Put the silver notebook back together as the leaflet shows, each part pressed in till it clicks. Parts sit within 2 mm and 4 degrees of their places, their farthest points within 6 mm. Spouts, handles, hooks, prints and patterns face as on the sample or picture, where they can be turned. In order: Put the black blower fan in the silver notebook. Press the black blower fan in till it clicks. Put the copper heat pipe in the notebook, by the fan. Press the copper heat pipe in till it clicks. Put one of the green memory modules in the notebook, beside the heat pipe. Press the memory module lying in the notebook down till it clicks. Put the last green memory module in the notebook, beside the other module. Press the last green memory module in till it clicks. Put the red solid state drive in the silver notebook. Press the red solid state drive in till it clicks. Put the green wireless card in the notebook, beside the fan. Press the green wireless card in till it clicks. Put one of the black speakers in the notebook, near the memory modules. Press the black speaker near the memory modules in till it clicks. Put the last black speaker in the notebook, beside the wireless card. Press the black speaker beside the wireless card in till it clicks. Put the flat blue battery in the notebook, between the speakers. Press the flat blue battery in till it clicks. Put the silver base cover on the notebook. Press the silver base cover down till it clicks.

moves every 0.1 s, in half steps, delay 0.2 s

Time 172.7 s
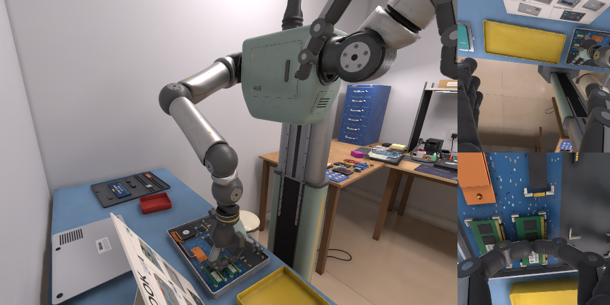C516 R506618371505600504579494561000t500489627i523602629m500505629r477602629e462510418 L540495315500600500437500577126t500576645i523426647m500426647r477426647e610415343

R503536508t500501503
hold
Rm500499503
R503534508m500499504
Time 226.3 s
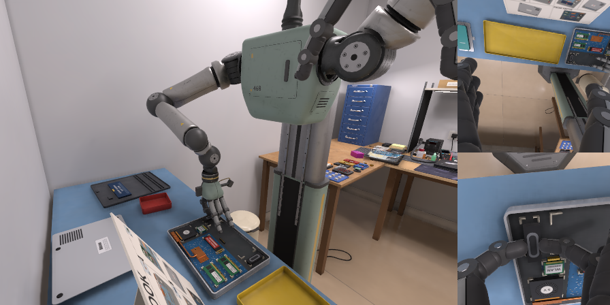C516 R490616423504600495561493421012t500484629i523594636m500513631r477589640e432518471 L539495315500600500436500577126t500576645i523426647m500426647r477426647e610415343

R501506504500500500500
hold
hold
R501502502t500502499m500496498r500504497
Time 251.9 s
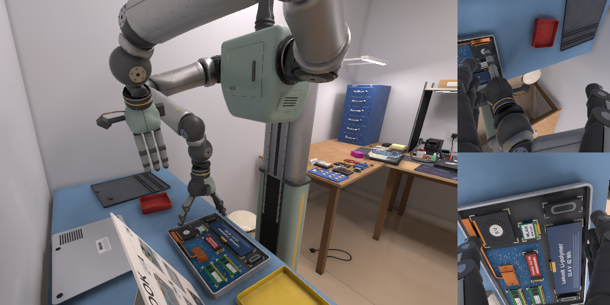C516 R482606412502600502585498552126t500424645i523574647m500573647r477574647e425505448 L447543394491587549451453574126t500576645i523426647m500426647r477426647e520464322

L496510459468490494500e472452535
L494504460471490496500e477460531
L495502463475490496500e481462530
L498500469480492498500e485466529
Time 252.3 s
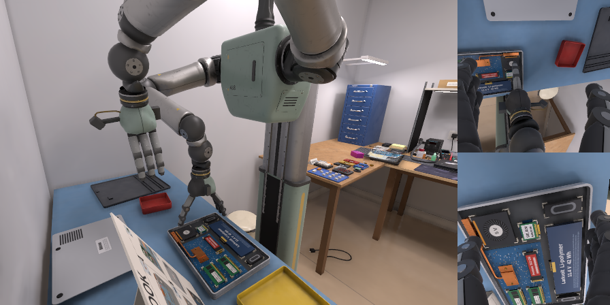C516 R482606413502600502585498552126t500424645i523574647m500573647r477574647e425505448 L446547385493596527444474578126t500576645i523426647m500426647r477426647e514452329

L498496471483494500500e489472523
L498496477485494499500e490482519
L499496485489496500500e490488514
L499496492494498500500
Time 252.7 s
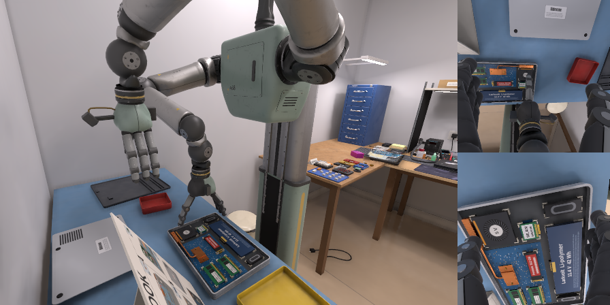C516 R482606413502600501585498552126t500424645i523574647m500573647r477574647e425505448 L445547377493599512439486578126t500576645i523426647m500426647r477426647e511444335

L501498497
hold
hold
hold
hold
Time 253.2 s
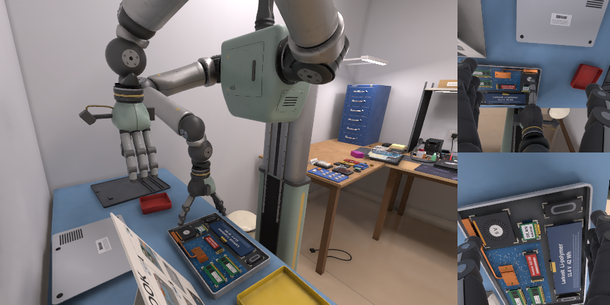C516 R482606413502600502585498552126t500424645i523574647m500573647r477574647e425505448 L445547375493599508438489577126t500576645i523426647m500426647r477426647e510442336

hold
L502498506
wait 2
L501498504
hold
Rt500502500i500498500m500499500r500499500
R501498502t500505500i500495500m500496500r500495500 L498502501
R501496502t500508500i500492500m500493500r500492500 L496508499
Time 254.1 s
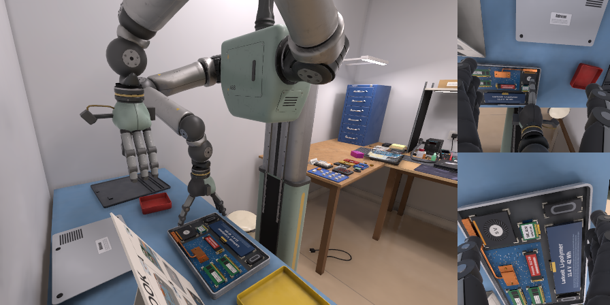C516 R482606413502600501585498552126t500424645i523574647m500573647r477574647e425505448 L445547375493599508438489577126t500576645i523426647m500426647r477426647e510442336

R492490501500496500500t500510500i500490500m500490500r500490500 L489524498
R478486499497488499500t500511500i500490500m500490500r500490500 L480542492
R443486495496470499500t500509499i500489499m500490499r500489499 L470560487
R406486491495450498500t500507499i500491499m500491499r500490499 L463572486
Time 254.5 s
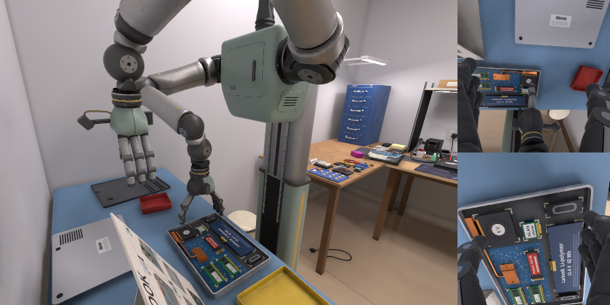C516 R481605412502600501584498555113t500433645i523564647m500564647r477564647e425505449 L443551375493599508438489577126t500576645i523426647m500426647r477426647e508444337

R375488487495434498500t500506500i500497500m500497500r500497500 L460578484
R357492485491424499500t500506500i500497500m500497500r500497500 L460580484
R350496483489418500500t500504502i500494501m500495501r500494501e466452561 L460582482
R352496485489418500500t500497500i500499500m500500499r500499500e477456544 L460578484
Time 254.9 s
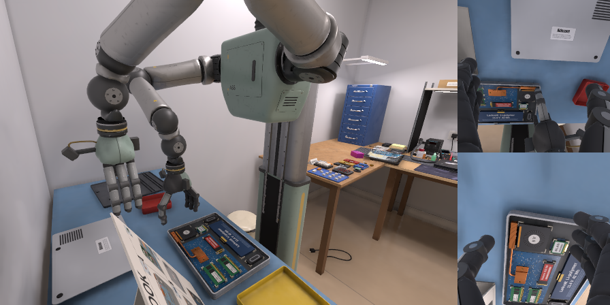C516 R458602410504600498555499584096t500442645i523555647m500555647r477555647e417497459 L434567371494599509438489577126t500576645i523426647m500426647r477426647e500454339

R352496483488418502500t500499500i500499500m500499500r500499500e487460528 L464578483e467576520
R352498483489418504500t500502500i500499500r500500499 L464580483e468582524
R352500483489418504500t500518500i500491500m500491500r500492500 L469580485e471578525
R357502485487422505500t500502499i500501500m500499500r500501500 L477576489e477578525
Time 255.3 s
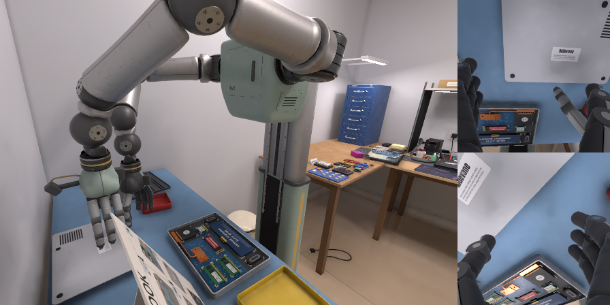C516 R425603406507600493497507600094t500442646i523552647m500553647r477552647e411487469 L425585367494599508438490578126t500576645i523426647m500426647r477426647e492469343

R378504486487434507500t500500499m500501500e508516480 L489566493e486566520
R409506490491448505500e509540482 L497550499
R447506495495468504500e509532484 L502530499
R481502500497486503500e504514488 L502512499
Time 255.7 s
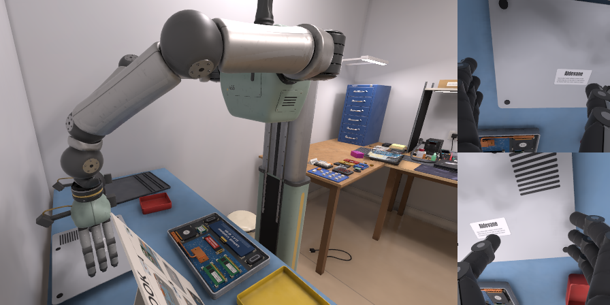C516 R396604402509599489447514583086t500447645i523552647m500551647r477552647e412485467 L421601365494599508438490578126t500576645i523426647m500426647r477426647e488485348

R498500501e504506492 L504502501
Re502510493 L504500501
hold
hold
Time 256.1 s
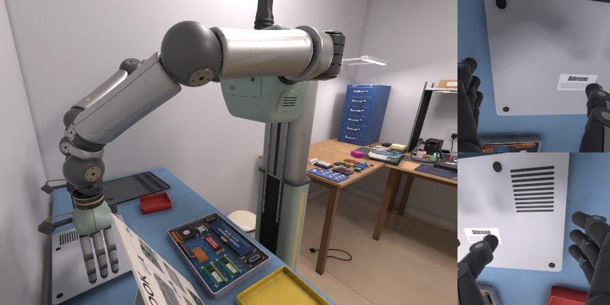C516 R391605402510599488438515577089t500446645i523553647m500552647r477553647e412488466 L421605365493599508438490578126t500576645i523426647m500426647r477426647e487488349

hold
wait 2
L504496499
hold
hold
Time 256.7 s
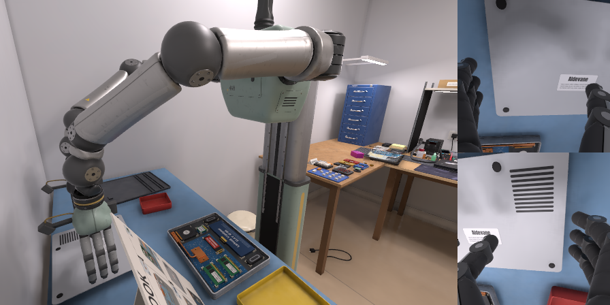C516 R391605402509599488438515577089t500446645i523553647m500552647r477553647e412489466 L421605365493599508438490578126t500576645i523426647m500426647r477426647e487488349

hold
R503508501 L503510501
R503520503 L501522504e496532512
R506532504502500499500 L501534504502502499500e495546517
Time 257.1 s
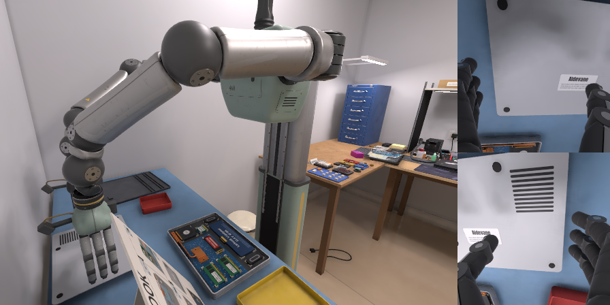C516 R391605401509599488438515577089t500446645i523553647m500552647r477553647e412489466 L421605364493599508438489577126t500576645i523426647m500426647r477426647e487488348

R506536504e512544487 L501540504
R505532502 L503534503500502500500
R503526503 L503524503
R505516502 L503516501
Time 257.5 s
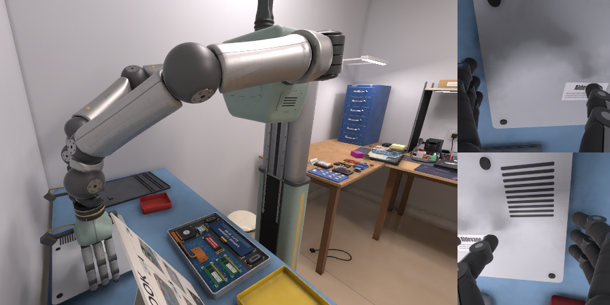C516 R392612402510599489438515577089t500446645i523553647m500552647r477553647e414494465 L420613365494599509438489578126t500576645i523426647m500426647r477426647e487495351

R504510501 L503512501
hold
hold
hold
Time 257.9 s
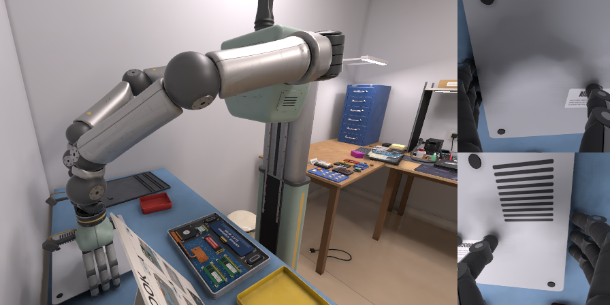C516 R392615402510599488438516577089t500446645i523553647m500552647r477553647e415498464 L420616365493599509439489578126t500576645i523426647m500426647r477426647e486498353

hold
R504500501 L503498501
R504496501t500499501 L503494501
R504492501 L503490501
R504488501 L503488501
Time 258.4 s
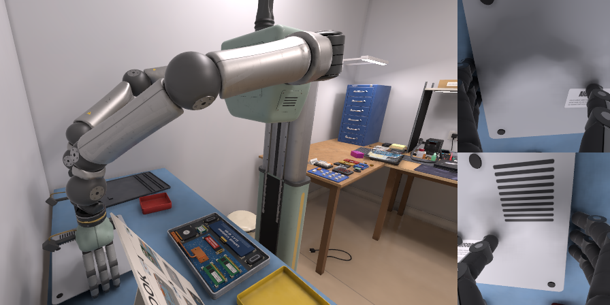C516 R392615402510599488438516577089t500446645i523553647m500552647r477553647e415498464 L420616365493599509439489578126t500576645i523426647m500426647r477426647e487498353

R506488498t500499500 L501490504
R507492495 L498494507
R510496492t500501500 L497498510
R510498492 L497498510
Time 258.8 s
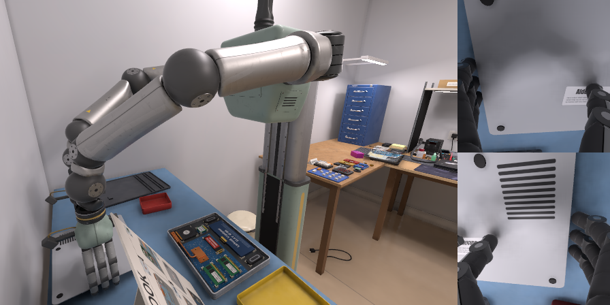C516 R392614402510599488438515577090t500445645i523553647m500552647r477553647e414497464 L420614366494599509439489578126t500576645i523426647m500426647r477426647e486497353

R508498493 L497498510
R507496495i500498500r500498500 L496496508i500502501
R507490495i500497500m500497500r500497500 L498490507m500503501r500503501
R505482496i500496500m500496500r500496500 L500482506i500504502m500504502r500504502
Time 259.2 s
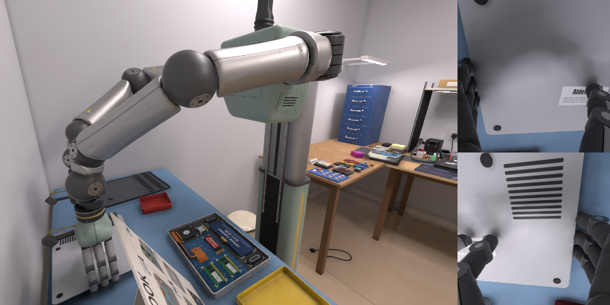C516 R393614400509599489438515577093t500445645i523556646m500556646r477556646e415497463 L419614367494599508439490578126t500576645i523423645m500423645r477423645e485497354

R505476496i500495500m500495500r500495500 L502476506i500505502m500505502r500505502
R508472497i500494500 L501472504i500506502m500506502r500506502
R508474497m500494501r500494501 L500474506i500506502m500506502r500506502
R507480495i500494501 L498480507i500506502m500506502r500506502
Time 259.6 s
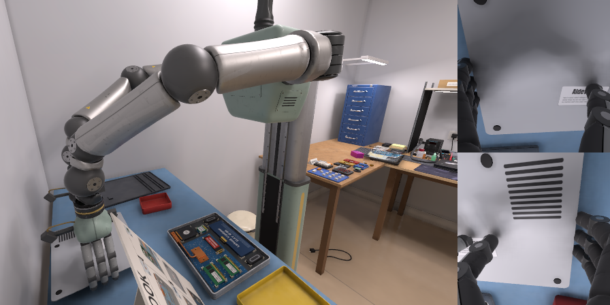C516 R393610400509599489438514577092t500446645i523555646m500555646r477556646e414495464 L419611367494599508439490578126t500576645i523423646m500423646r477423646e486495353

Rm500494501r500494501 L498486507i500506502
R507494495i500494501r500493501
Ri500493501m500493501 Lm500506502r500506502
Rr500493501 Li500506503m500506503r500506503
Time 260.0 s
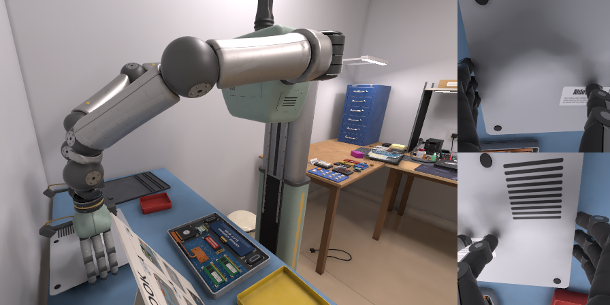C516 R393607401509599489438514577092t500445645i523555646m500555646r477555646e413492465 L419608367494600508439490578126t500576645i523425646m500425646r477425646e486493352

Rm500493500
R511496496i500493500m500493500r500493500 L501496510i500507503
R516496498 L507494513m500507503r500507503
R529494504r500493500 L517492519
R543492512 L531492527m500507502
R561490521i500494501 L549490536i500507502r500507502
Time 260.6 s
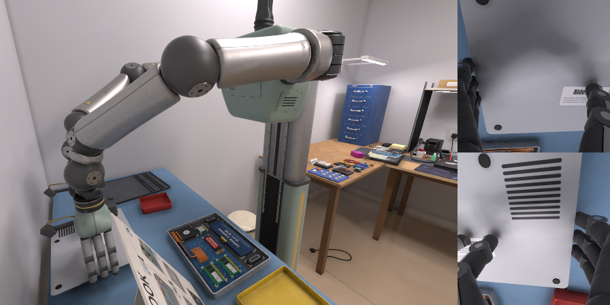C516 R393607401509599489438514577090t500445645i523553646m500553646r477553646e413492466 L420608367494600508438490578126t500576645i523425646m500425646r477425647e486492351

R573490527 L562490542i500508502m500507502
R583494532r500493501 L570492547m500507502r500507502
R589496536 L578494551r500507502
R591496536m500493501 L578496551503502501500
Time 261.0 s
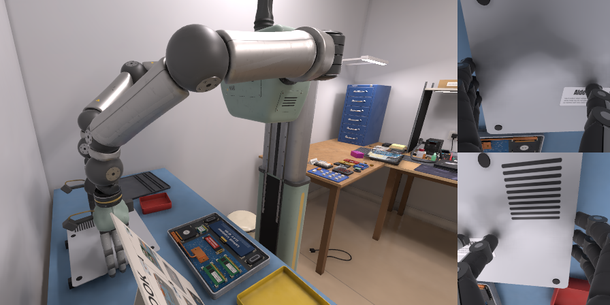C516 R404606407509599489438514577090t500445645i523553646m500553646r477553646e410489474 L430607372494600508438490578126t500576645i523426646m500426646r477426647e491490344

R589498534 L575496550
R589498536 L578498551
R591498536499500498500 L578498553i500506503m500506503
R592498537i500493501 L578498553
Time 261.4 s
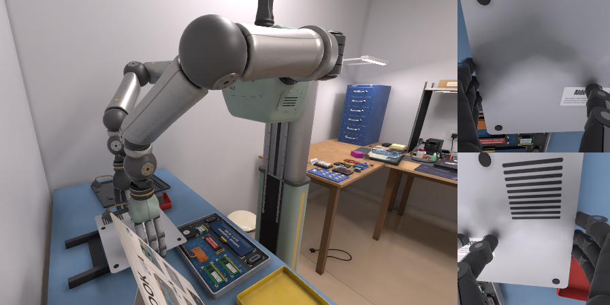C516 R421606416508599489438514577090t500445645i523554647m500554646r477553647e408489483 L447606381494599508439490579126t500576645i523426646m500426646r477426646e498489337

R589498534 L575496550
R588498528e501510502 L574496542501502502500r500507503
R589498517i500492500e502510487 L575498533
R587498505499502498500 L575498520
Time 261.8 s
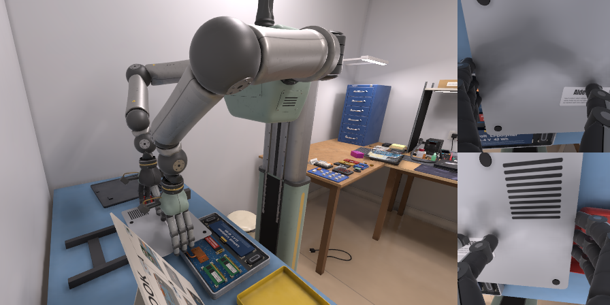C516 R439606425508599489438513577090t500445645i523554647m500554647r477553647e408491488 L465606391494599508439490579126t500576645i523425647m500425647r477426646e502491333

R585498493 L572498506i500508503m500508503
R581496478m500492500 L569498492r500508503
R581496465 L567498480
R579496453 L563496467m500508502e578512455
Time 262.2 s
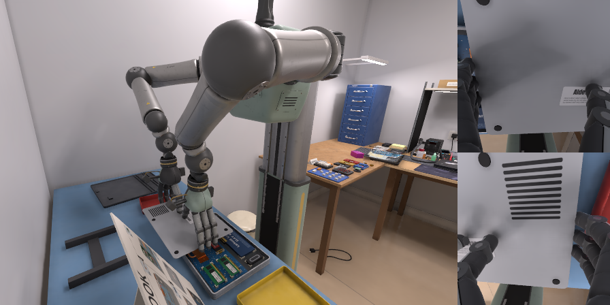C516 R455606428508599490439513578090t500445645i523553647m500553647r477553647e409494484 L482606393494599508440490579126t500575645i523425647m500425647r477425646e507493329

R575498442 L559498458503502501500e600520452
R568504440 L554504455i500508502m500509502e602520459
R559508445 L547508460i500509502e589510469
R547514458 L533512473r500508503e564508482
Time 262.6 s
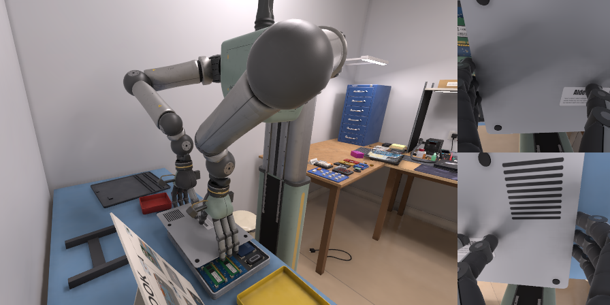C516 R470606420508599490439513578090t500445645i523553646m500553646r477553647e413499468 L496607385494599508440490579126t500575645i523425647m500425646r477425646e524495320

R532516470i500492501m500492501r500492500 L518516485r500508503e543512491
R519510483 L506512498e530518496
R511504490 L498504505i500508503m500508503e517516500
R508500493 Le508510499
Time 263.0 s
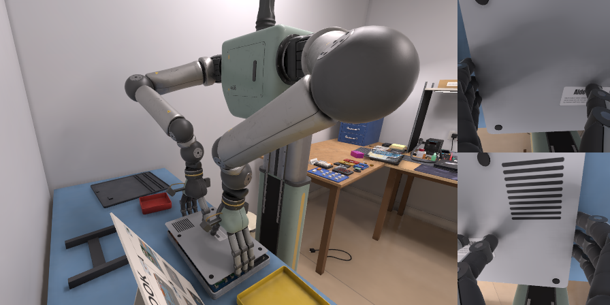C516 R479609412508599490439513578090t500445645i523553646m500553646r477553647e419503457 L505610377494599508440490579126t500575645i523426646m500426646r477426647e539497315

Li500508504
Lm500509504r500509503
Ri500491500 Li500509504
R509498495 L495496510
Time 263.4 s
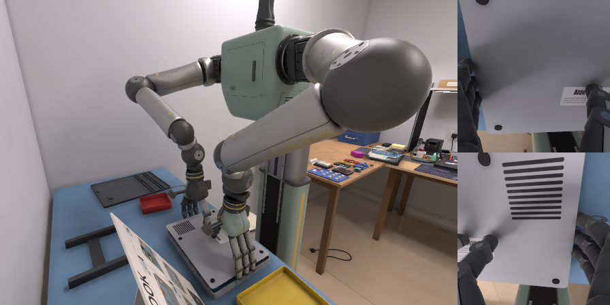C516 R480610411508599490439513578090t500445645i523553647m500553647r477553646e420504457 L506611376494599508440490580126t500575645i523426646m500426646r477425647e542500314

R509500495497502497500 L497498510
R510502492 L497502510502500499500i500509503
R510504492497500497500m500492501 L497504510
R513508493 L497504510500500500500
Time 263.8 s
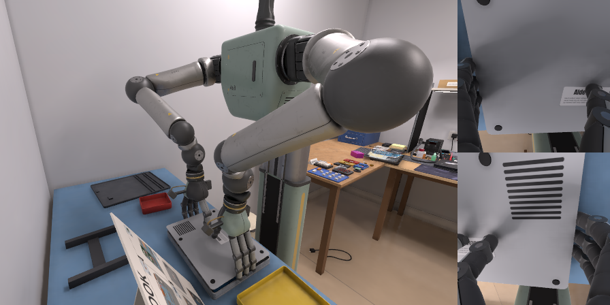C516 R480611411509599490439514578090t500445645i523553646m500553647r477553646e420505457 L506611376494599508440490580126t500575645i523426647m500426647r477426647e543500314

R511508494i500491501 L497504510
R508506493 L495506510
R508508493r500492501 L494504508i500509502r500508502
L494502508
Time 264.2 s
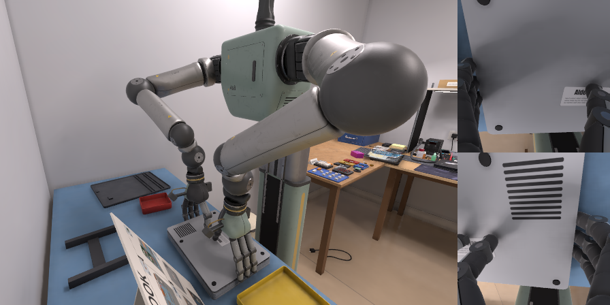C516 R480612411509599490439514578090t500445645i523553646m500553647r477553646e420506457 L507613376496600508440491580126t500576645i523426647m500426647r477426647e542501315

R508506497 L498504505m500508502
R504506501 L500504500
R499506504m500492500 L503502497
R498502507 L505502496i500506502r500505502
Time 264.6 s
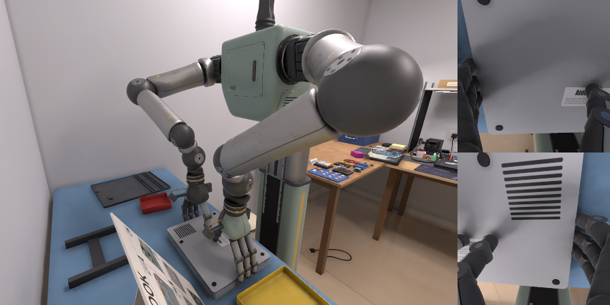C516 R480613411509599490439513578090t500445645i523553646m500553647r477553646e421506456 L507614376496600507440492580126t500576645i523427646m500427647r477427647e541501315

Rr500495501 Li500504502m500504502
R503500501i500496500m500497500r500498500 Li500502501m500501501r500501501
Ri500498500m500499500 Li500500501r500500501
Ri500499500r500500501 Li500499500m500499500r500499500
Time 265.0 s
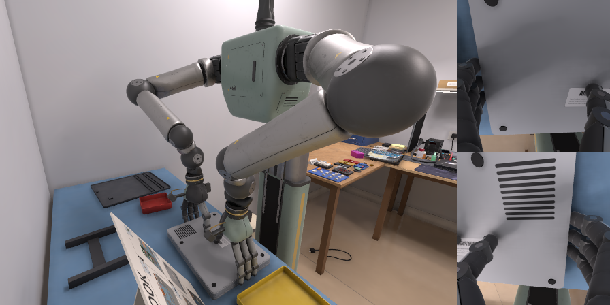C516 R479614412509599489439514578085t500445645i523548647m500548647r477548647e420507459 L508614374495600508440491579126t500576645i523432648m500432648r477431648e544501314

Ri500500501m500501500r500501500 Li500499500m500499499r500498500
R503502501500500500500i500501500r500502500 L503500501499500498500i500498500m500498499r500498499
R499504504503500503500i500501500m500502500 L504502499497500497500i500498499m500497499r500497499
R499504504508500506500i500501500r500502500 L503504497494500496500i500497499m500496499r500497499
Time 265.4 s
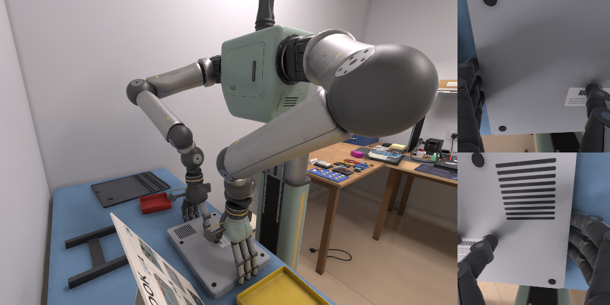C516 R479614412510599489439515578086t500445645i523549647m500549647r477549647e420507459 L508614374495600508440491579126t500576645i523430648m500430648r477429648e544501314

R498506505511500507500i500503499m500503500r500503499 L504506499492500496500
R499512504512500509500t500501499 L502508499492500494500i500498499
R499516504512500511500 L500510500491500493500t500498501
R499518504512500509500r500501500 L500514500491500493500t500497502
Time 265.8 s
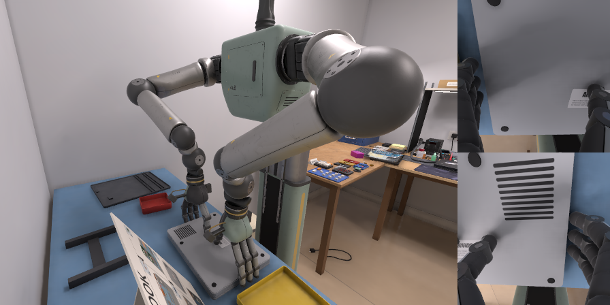C516 R479614412506600494439509579090t500443645i523551647m500551647r477552647e421506455 L508615374497600505440495580126t500578644i523427647m500426647r477426647e541502315

R499522504512500509500t500503501i500501500m500501500 L502516499491498493500t500496502
R498522505512500509500
Rt500503502 Lt500494503
Rt500503503
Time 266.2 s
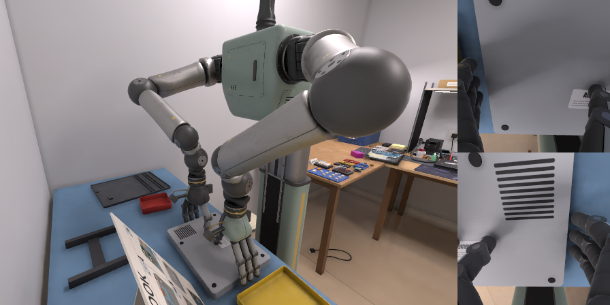C516 R480614412504600496439506579091t500444643i523553646m500552647r477553646e423506452 L508615374499600503440497580126t500579644i523426647m500426647r477426647e539502316

Rt500504503 L502516499491500493500t500494503
Lt500493503
Rt500505503 L502518499
R498526507 L502520499t500493503
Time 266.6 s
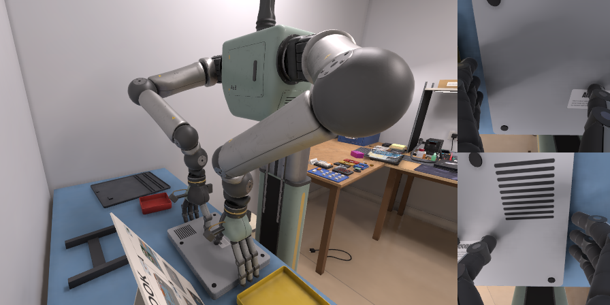C516 R479614412504600495439506579091t500444644i523553646m500553647r477553647e423506452 L508615374498600503440496580126t500578644i523426647m500426647r477426647e539502316

R498528507t500505503 L504522499t500493503
R498532507513500508500 L504524499
Lt500493503
R496534508t500505502 L503524497
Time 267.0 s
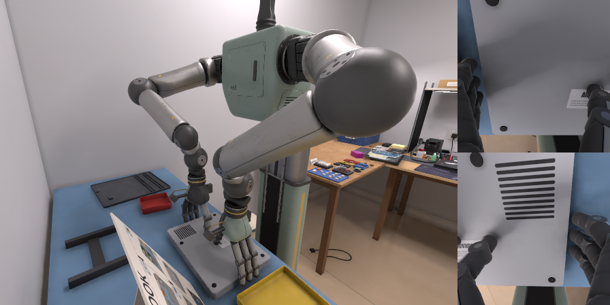C516 R480614412504600495439507579090t500445645i523553646m500553647r477553647e423506453 L508615374497600504440495580126t500577644i523426647m500426647r477426647e540502316

Lt500492503
hold
hold
R496528508t500502502i500503500m500504500r500503500 L505522496
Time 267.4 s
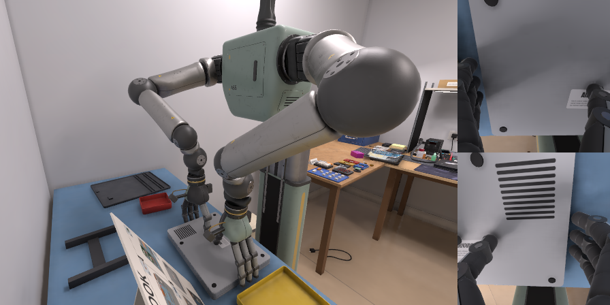C516 R480614412505600494439508578090t500445645i523553646m500553647r477553647e422506453 L508615374497600505440494580126t500577644i523426647m500426647r477426647e541502315

R497524510t500497502i500507500m500507500r500506500 L505518496
R495516510t500493501i500510500m500510500r500509500 L506512494
R495508510t500492501 L508506493t500491504
R495500510t500494500 L509500490t500490504
R497492510t500496500r500502500 L511494488
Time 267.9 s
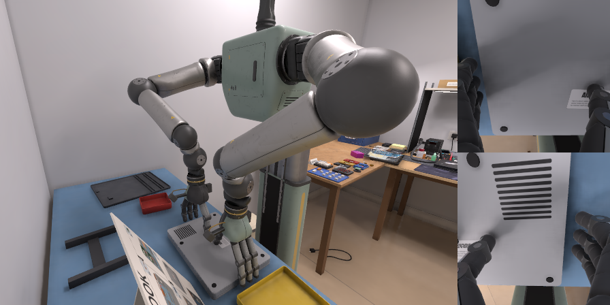C516 R479614413504600495439506579100t500441646i523559646m500559647r477558647e422506453 L508615374498600504440495580126t500577644i523426647m500426647r477426647e540502315

R497484510t500498500 L513486489t500489505
R495472510 L512476492t500490504
R498458511t500500499 L509460497t500495502
R502448512 L507446502t500504499e492464496
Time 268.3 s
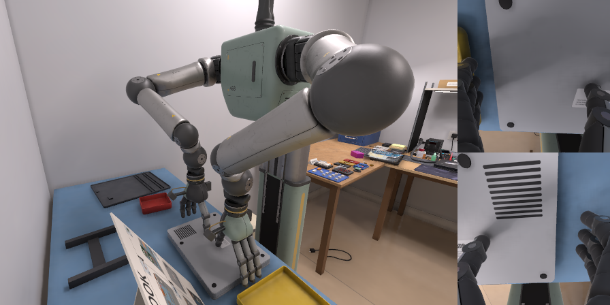C516 R477612414502600500438501579110t500435646i523563646m500563647r477563647e423504451 L509613372500600501440499580126t500572646i523426647m500426647r477426647e539501315

R506440511t500501499 L508438506t500507497
R512434511e495454491 L514434510t500507497
R517434511e497442486 L517436511
R517438511e502434482 L515440512
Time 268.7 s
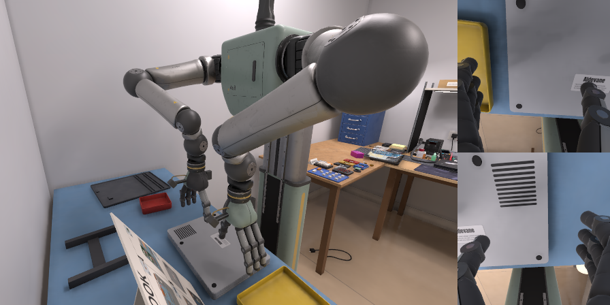C516 R478601416501600500438500579110t500435645i523563646m500563647r477563647e421497451 L511602371501600500440501580126t500571647i523426647m500426647r477426647e540494314

R512454509e502450489 L512454511
R507472508e501470496 L509470507
R504488505
hold
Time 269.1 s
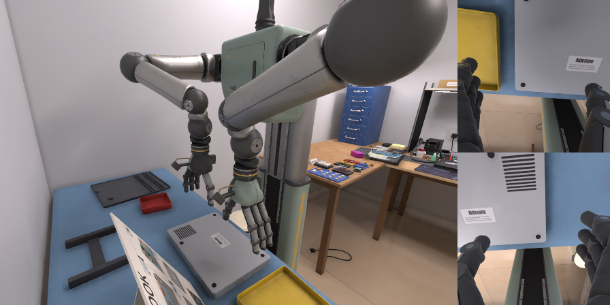C516 R480588418500600501438500579110t500435645i523563646m500563647r477563647e422485448 L515589373501600500440501580126t500575645i523426647m500426647r477426647e540486313

hold
L501498504
R501500504 L501498504
hold
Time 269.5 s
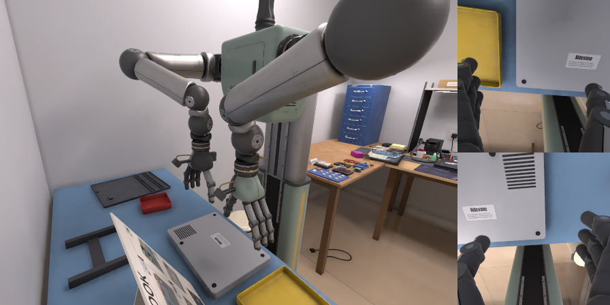C516 R481586418500600501438500579110t500435645i523563646m500563647r477563647e422483447 L515588373502600500440501580126t500575645i523426647m500426647r477426647e540485313

hold
L499500504
R499500503 L498502505
hold
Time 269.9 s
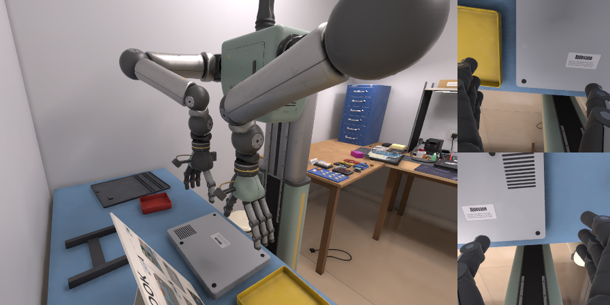C516 R481586418500600501438500579110t500435645i523563646m500563647r477563647e422483447 L515588373502600500440501580126t500575645i523426647m500426647r477426647e540485313

hold
R501500504
hold
hold
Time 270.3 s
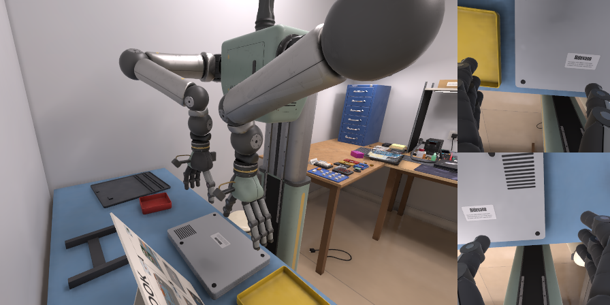C516 R481586418500600501438500579110t500435645i523563646m500563647r477563647e422483447 L514588374502600500440501580126t500575645i523426647m500426647r477426647e539486313

hold
hold
hold
hold
